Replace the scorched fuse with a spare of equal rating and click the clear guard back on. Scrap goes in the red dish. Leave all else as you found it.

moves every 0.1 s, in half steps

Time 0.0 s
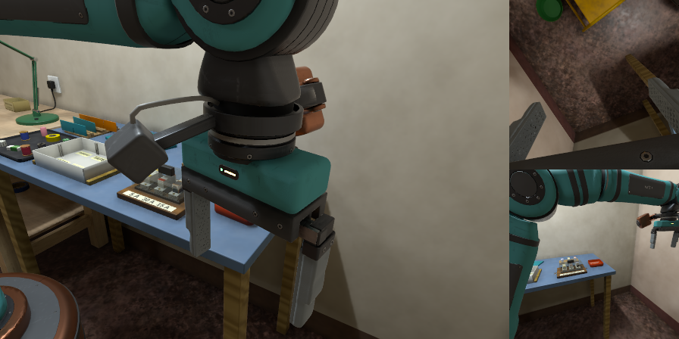C524 R503552301500600500422500563110

R497496500
E491506
E469520
R497498500 E437541
E402563
E374581
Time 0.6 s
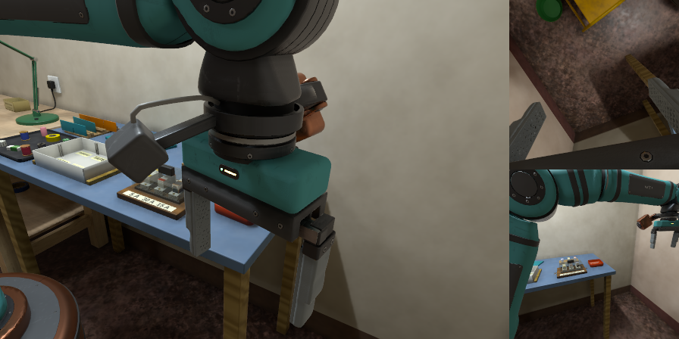C524 R503552301500600500422500563110

E357592
E353595
E362589
E384574
E416553
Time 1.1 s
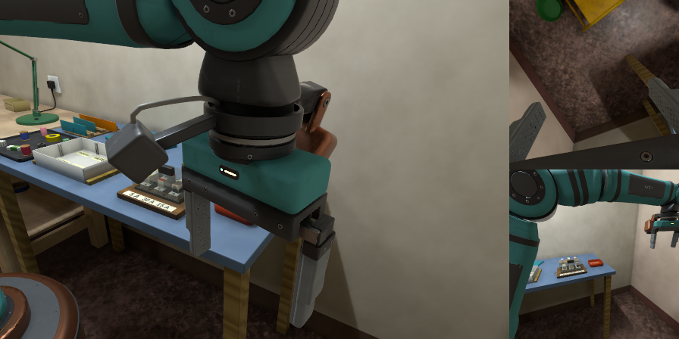C524 R503552301500600500422500563110

hold
hold
hold
hold
hold
hold
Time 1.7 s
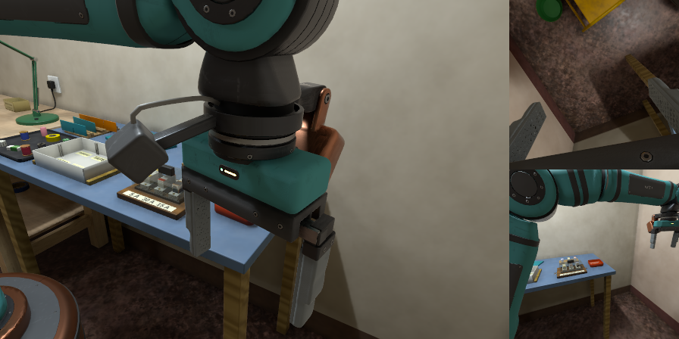C524 R503552301500600500422500563110

hold
R488498520502500499460
R478500543505498496460
R464504576508496494466
R452506600511496491500
R447508616514496492500
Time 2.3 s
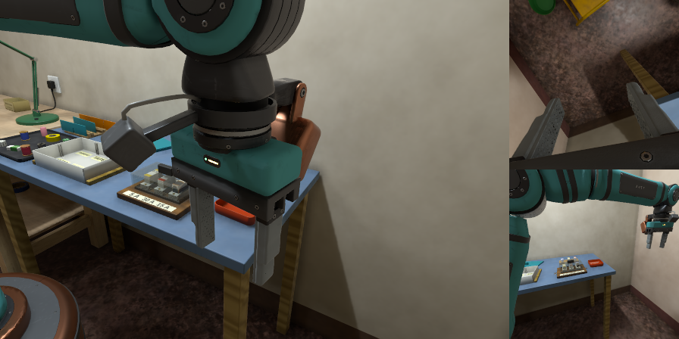C524 R499553311502600503421500562068

R444508627515494491500
R442510628515494491500
R442510629516494491500
R441508628516494491500
R441508629516494491500
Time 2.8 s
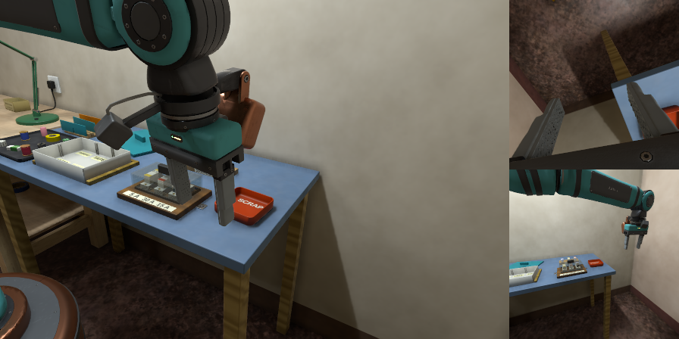C524 R488555338508599514419499558068

R440508629516494491500
R441508629515496490500
R443508629515496490500
R442508628515494490500
R442508630516494492500
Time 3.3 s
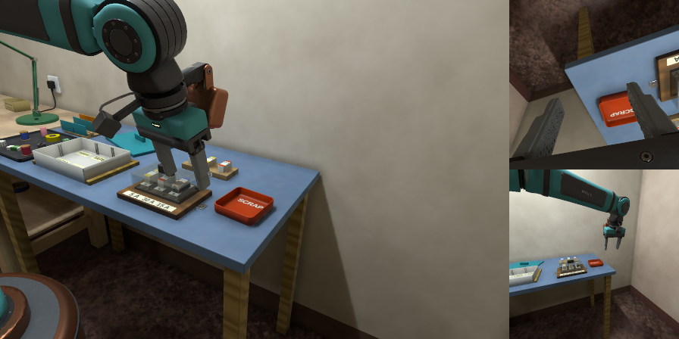C524 R476558365515596524417499555068

R441508629516494492500
R441508627515494490500
R441508629515494490500
R440508628514494492500
R441510628514494492500
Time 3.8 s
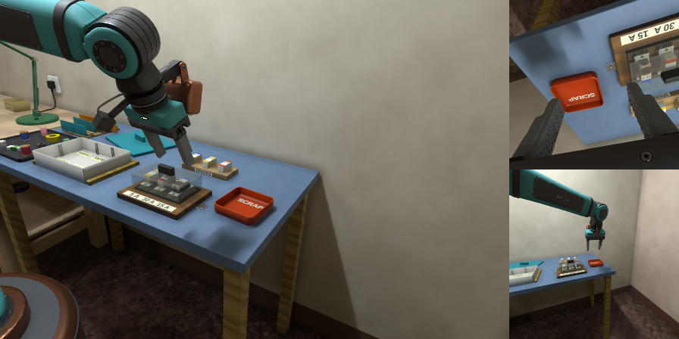C524 R464560392519592534414499551068

R441514629514496492500
R442518628514496492500
R442528625516494491500
R446536620516494491500
R451546607516494491500
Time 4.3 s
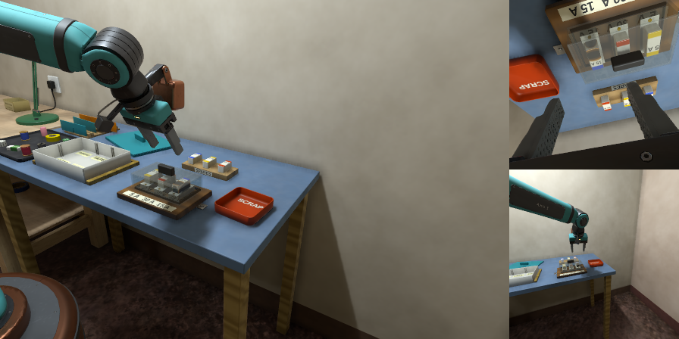C524 R453565418523587543412499548068

R459550590515494490500
R471546565513496491500
R482536540510496493500
R490520521
hold
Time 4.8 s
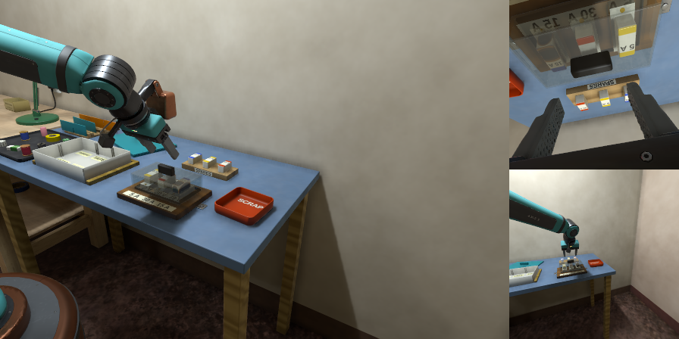C524 R447574431526582551411500546068

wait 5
R497496499
hold
hold
R499508503
R503522505
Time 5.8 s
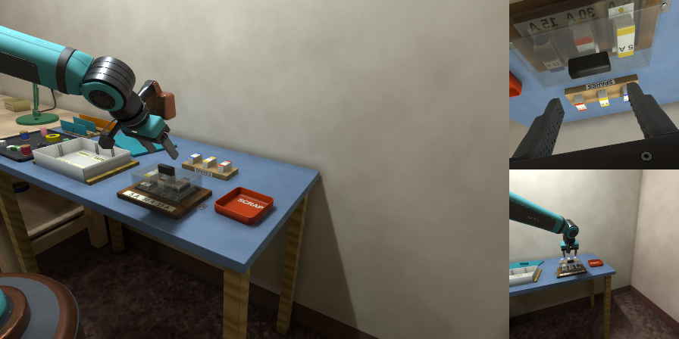C524 R447575432526582551411500545068

R504536509
R504540507500502500500
R501540506
R499538503
R498534501
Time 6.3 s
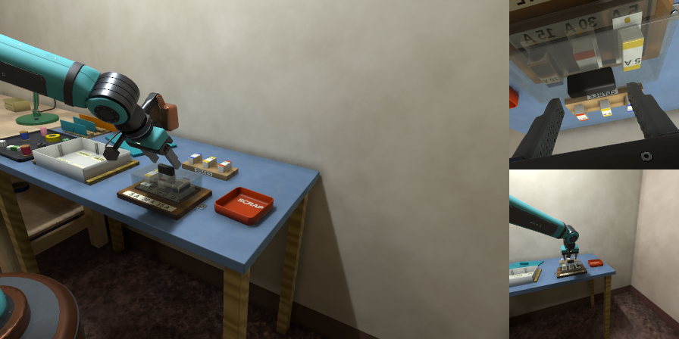C524 R447583433527582551411500546068

R497528499
R499516498
hold
hold
R497500499500500500460
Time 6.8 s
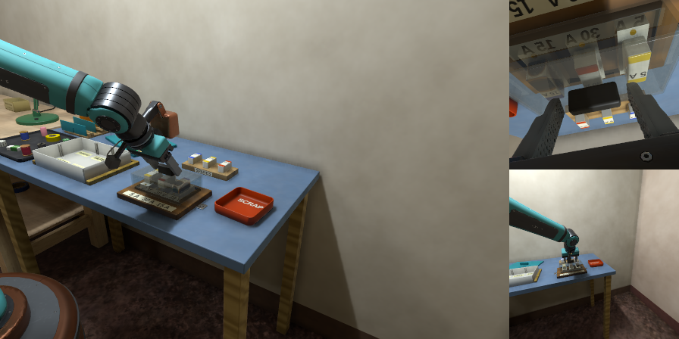C524 R448587433527582551411500546068

R497498499500500500460
R497498499500500500460
R497498499500500500460
R497494499500500500490
R497480499500500500490
R500462500500500500490
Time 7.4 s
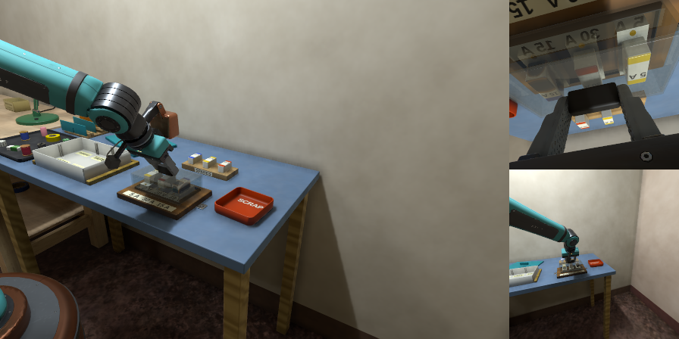C524 R448587433527582551411500546049

R503436501
R516426505
R550428515
R587438526
R618462535
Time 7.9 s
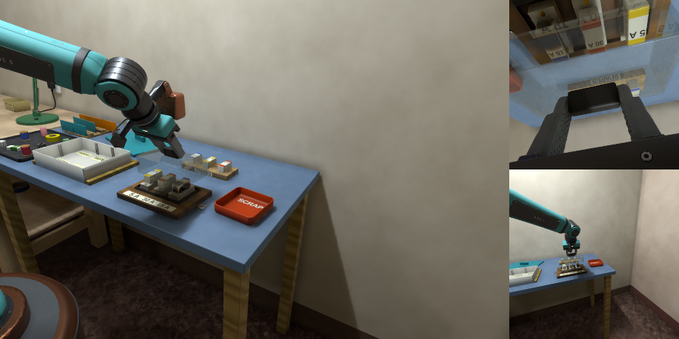C524 R454574435526582550411500546049

R631480539
R636496540
R634504541
R634510541
R634514541
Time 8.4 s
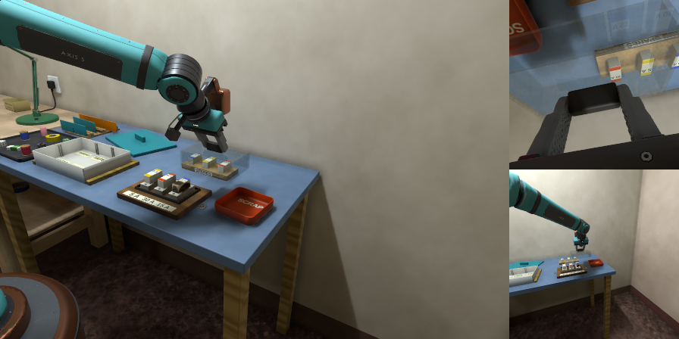C524 R482572444526582550411500546049

R632522541
R630530541
R620546539
R605560532
R572568523
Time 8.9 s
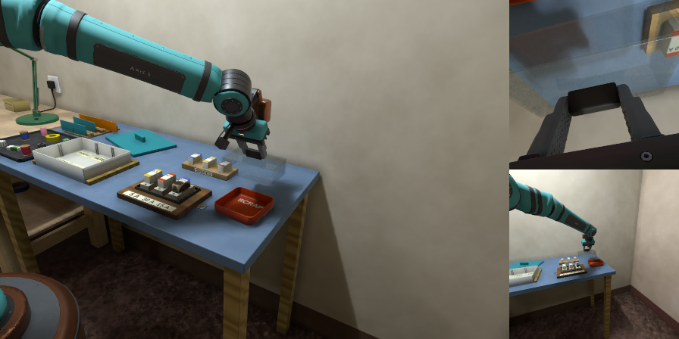C524 R509581452526582551411500546049

R539564512
R513550505
R503532501
R500516500
R497504499
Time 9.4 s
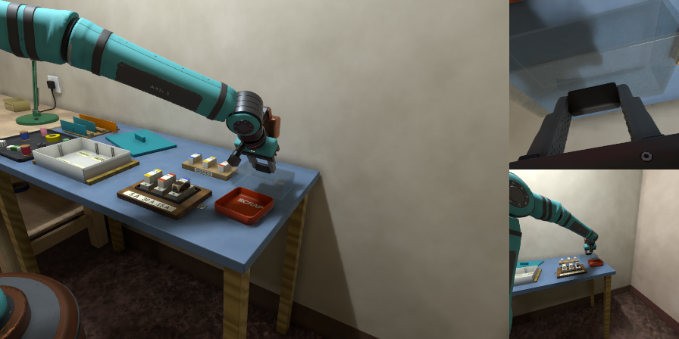C524 R515591454527582551411500546049

hold
hold
hold
R497498499500500500519
hold
hold
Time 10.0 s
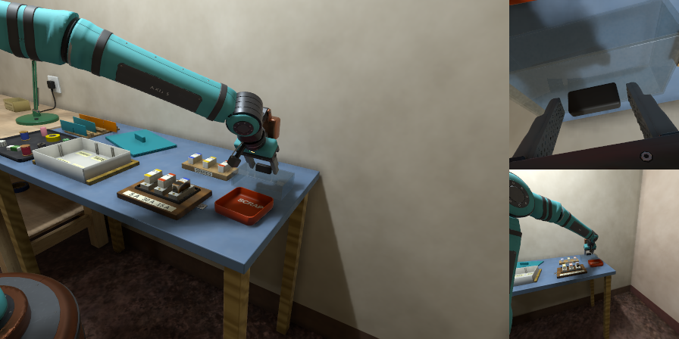C524 R514592453527582551411500546068

hold
R498492501
R498476501
R492456497
R466442486
R436442470
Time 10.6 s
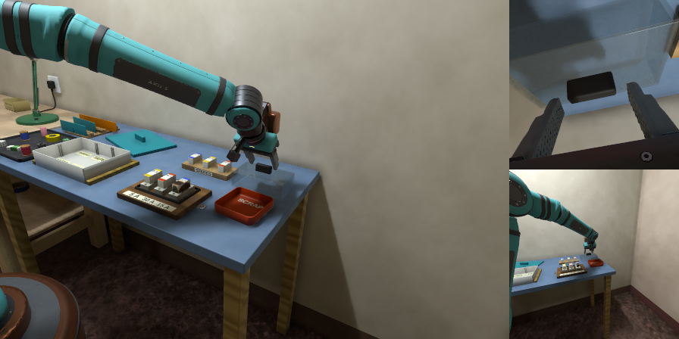C524 R514588453526582551411500546068

R404458456
R386476447500500500469
R376490444
R375496442
R374498440
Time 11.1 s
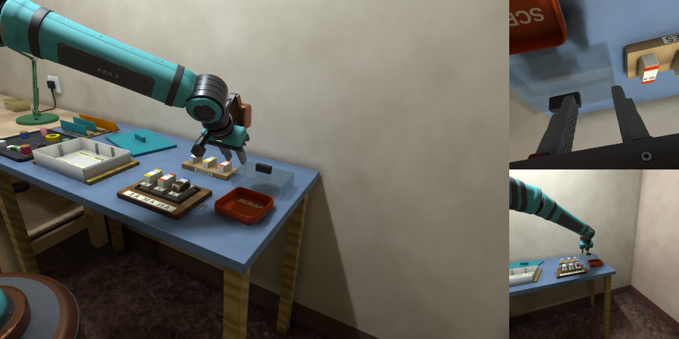C524 R491581443527582551411500546037

R375500442
R373500443
R376502444
R387520449
R407542457
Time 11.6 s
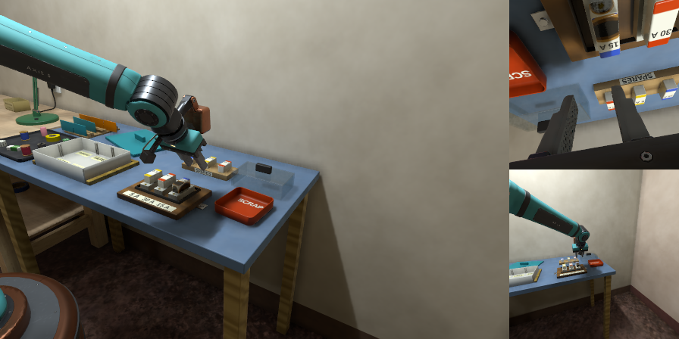C524 R468582432527582551411500546037

R441558471
R470562486
R489552496
R497538499
R497520499
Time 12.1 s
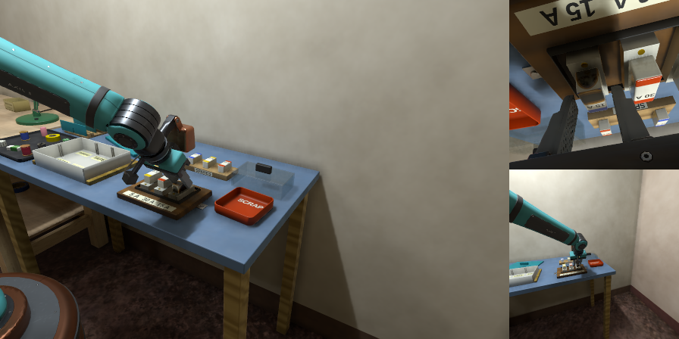C524 R459594427526582551411500546037

R497506499498500501500
hold
hold
hold
R497498499500500500463
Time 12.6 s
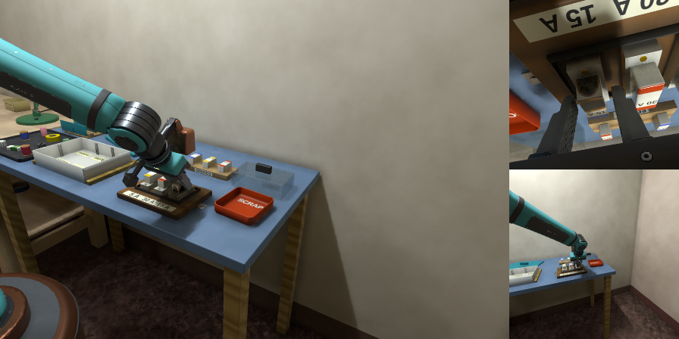C524 R459595427526583550411500546037

hold
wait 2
R497494499
R497482499
R500464500
R504444498
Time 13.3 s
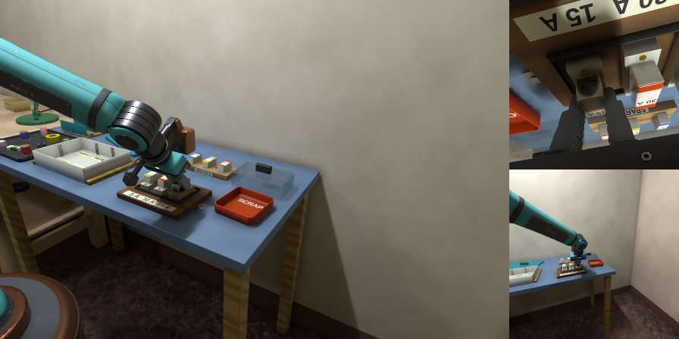C524 R459594427525583550411500546021

R513430496
R548442489
R583460483
R614484477
R623502474
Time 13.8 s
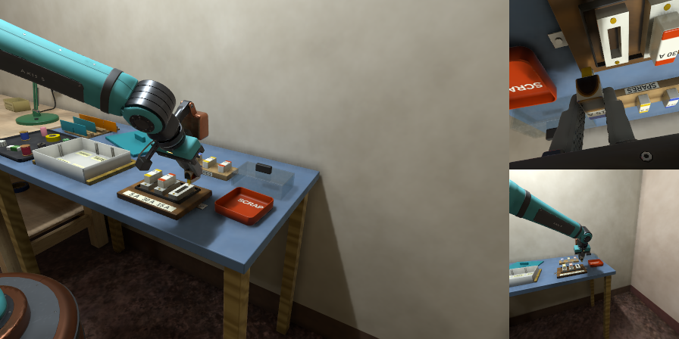C524 R470584425526583550411500546021

R628514474
R624518474
R615520476
R598520481
R571518485
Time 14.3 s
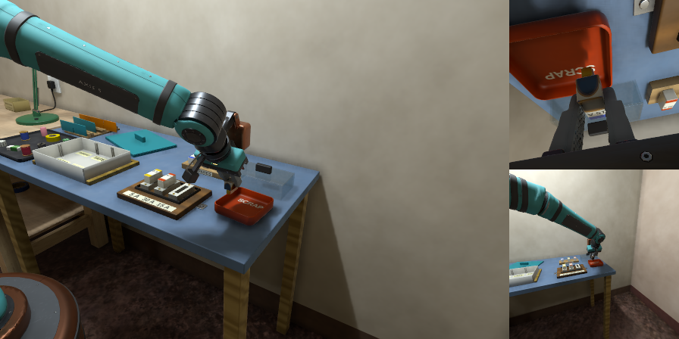C524 R495588420525583550411499546021

R547516490
R523510493
hold
hold
hold
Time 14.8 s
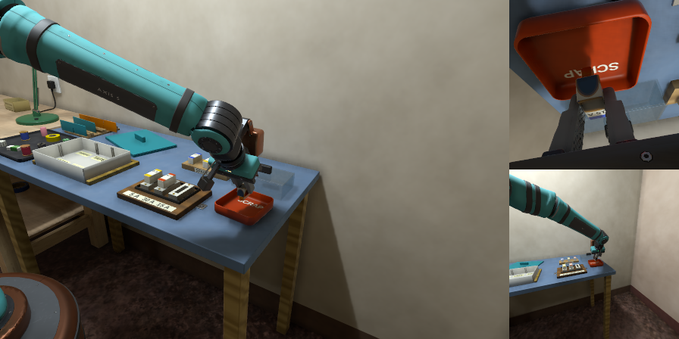C524 R502591419526583550411500546021

R498518501502500499500
R498540501
R498548501
R497540499
R496522500
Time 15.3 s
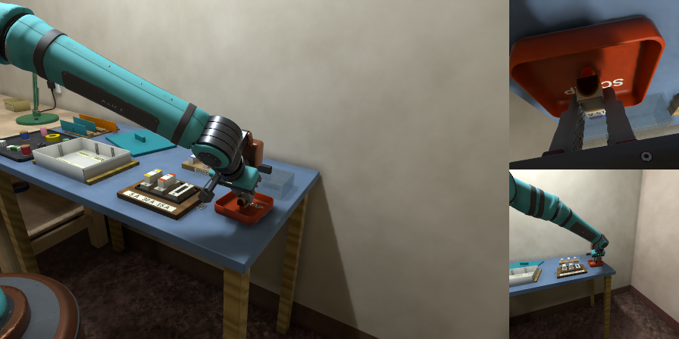C524 R502598419526582551411500546021

R496510500502500499516
hold
hold
hold
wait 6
R498476501
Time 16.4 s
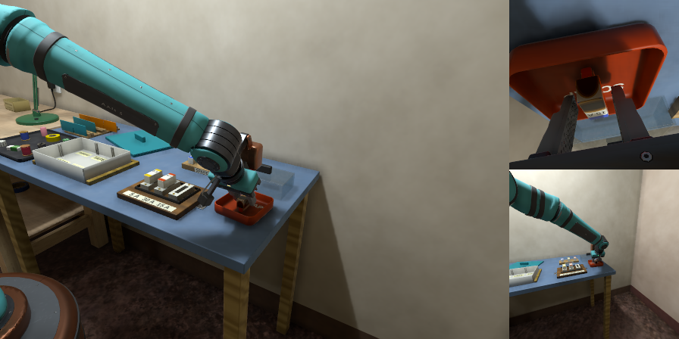C524 R502599419526582551411500546037

R496454502
R488426513
R478412527
R459424556
R443448582497500499500
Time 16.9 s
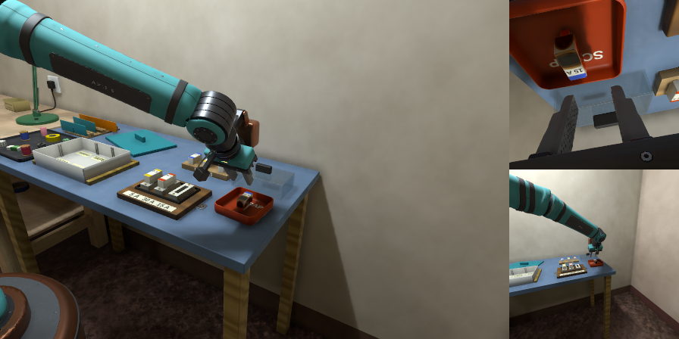C524 R498585424526582551411500546037

R430478602
R425496609
R422506608
R422508608
R422510608
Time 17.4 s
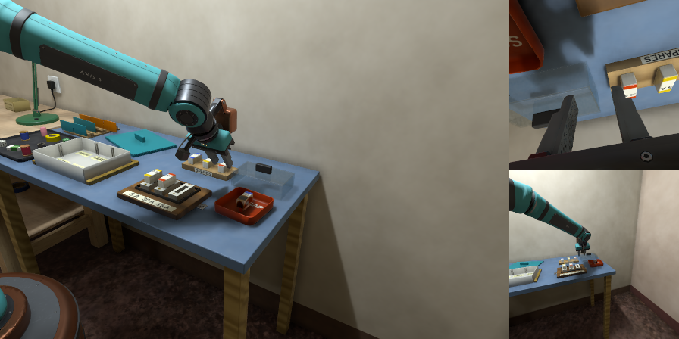C524 R483585447527582550411501546037

R423510610
R422510608
R423510610501500502500
R422510608
R424510607
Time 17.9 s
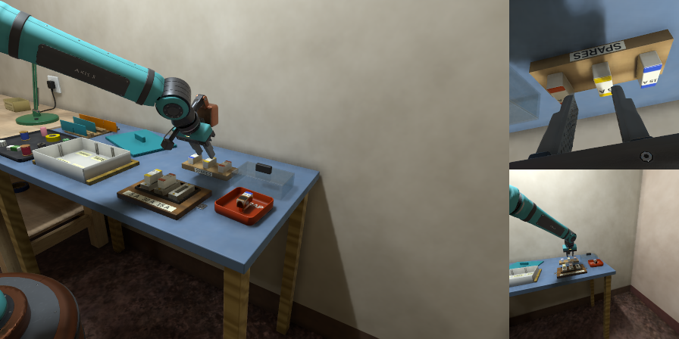C524 R467588470526583550411500546037

R430510598500498500500
R439510584
R454512561
R470514539
R485510519500500500500
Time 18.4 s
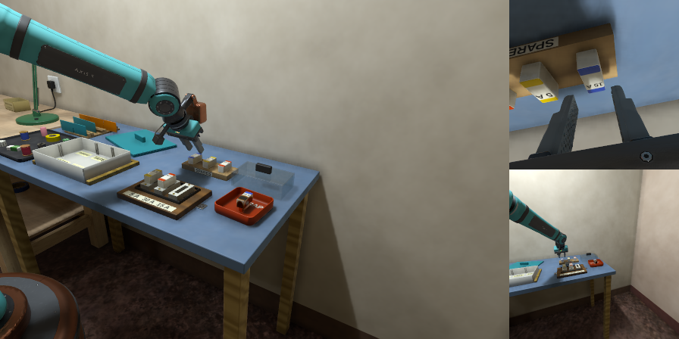C524 R457591484526583550411500546037

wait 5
R499498498
hold
hold
R501520497
R501538497
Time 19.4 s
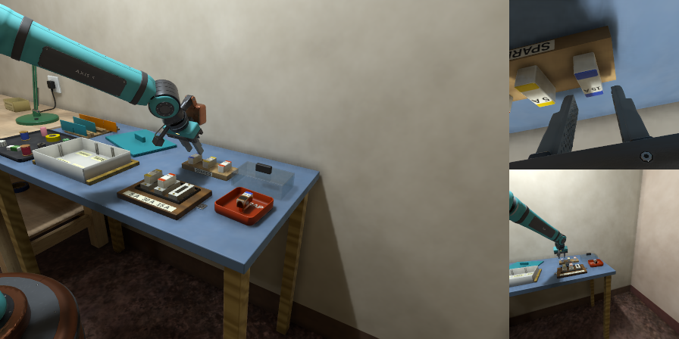C524 R457593485526583550411500546037

R501546497
R499536498
R499518498500500500500
hold
hold
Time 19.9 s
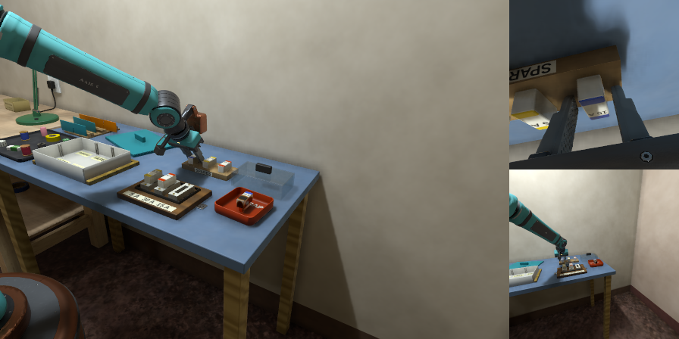C524 R457599484526583550411500546037

R497498499500500500463
hold
hold
hold
R500496500
R500480500
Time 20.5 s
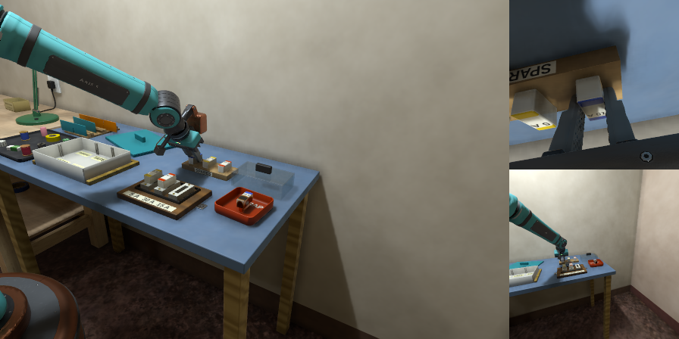C524 R457599485526583550411500546021

R499462498
R497432490
R498412474
R498408443
R499422409
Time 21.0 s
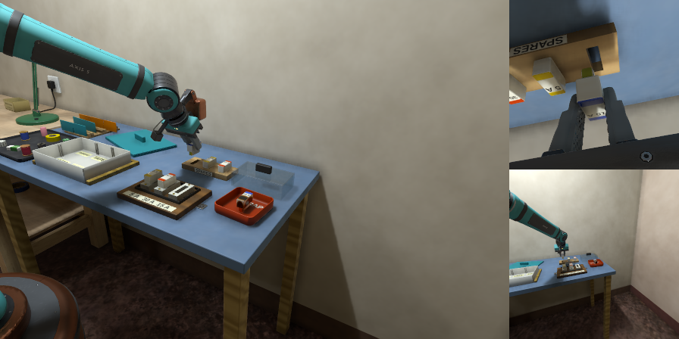C524 R457585479526583550411500546021

R501446381
R502468365
R502488359
R501500357
R501512357
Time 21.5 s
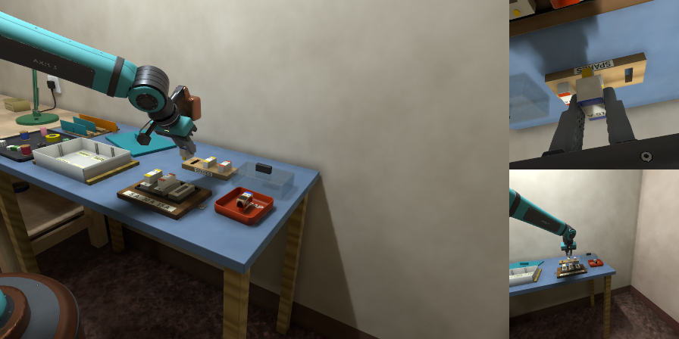C524 R458581451526583550411500546021

R503520360
R502530372
R501538393
R500542427
R499540458
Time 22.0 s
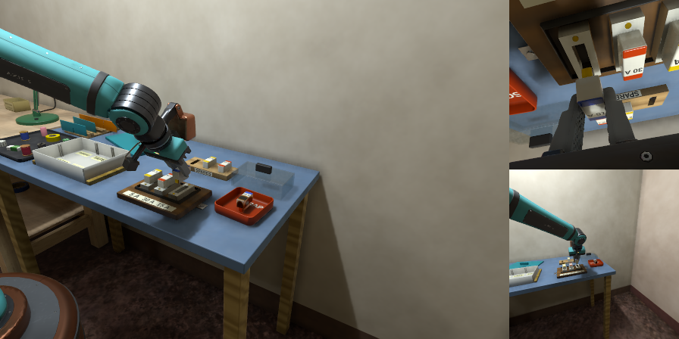C524 R459587429526583550411500546021

R499526480
R498514492
hold
hold
hold
R496502502
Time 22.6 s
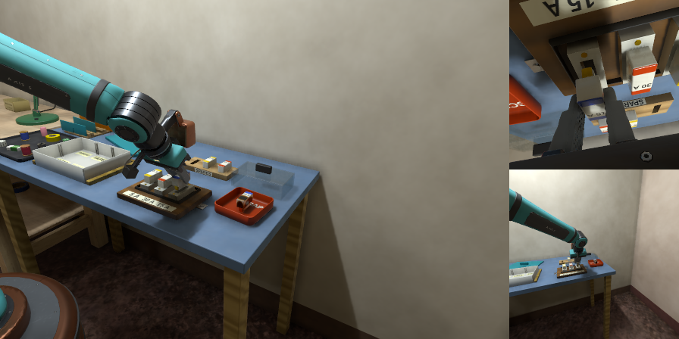C524 R459590427526583550411500546021

R496508502
R496516502
R496520500
R497526499
R496530500
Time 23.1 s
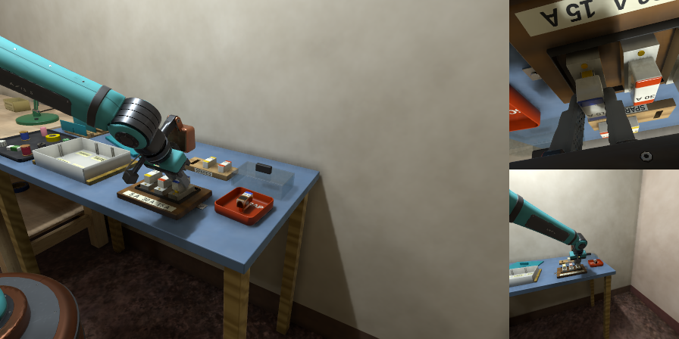C524 R459594427526583550411500546021

R497534499
R497534499
R497522499
R496514502
R496504502
R496496502
R497494499
hold
R497494499
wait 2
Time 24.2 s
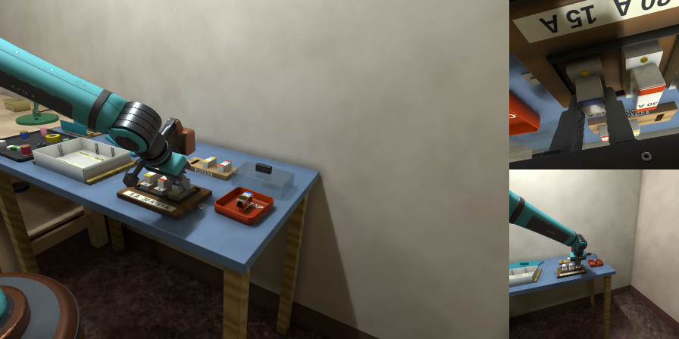C524 R459595427526583550411500546021

R497494499500500500516
hold
hold
hold
R498486501
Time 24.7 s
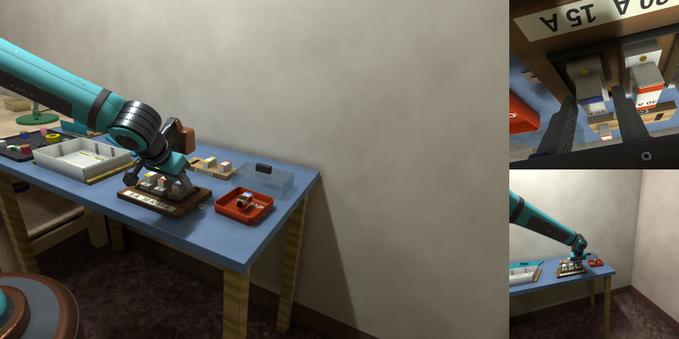C524 R459595427526583550411500546037

R498468501
R510446506
R533430517
R564434531
R591452544
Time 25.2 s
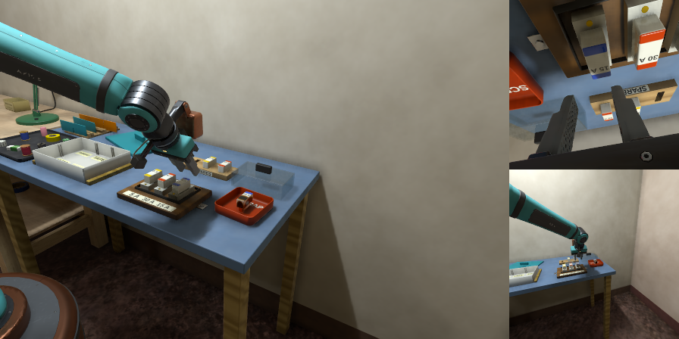C524 R465584431526583550411500546037

R608474551502500499531
R617488556
R620494557
R621496556
R620496557
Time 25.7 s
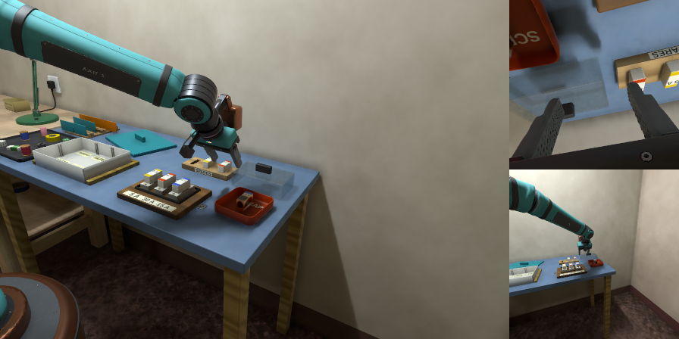C524 R490582442526583550411500546068

R620496557
R614498555504500498500
R603500550
R579504539
R553506527
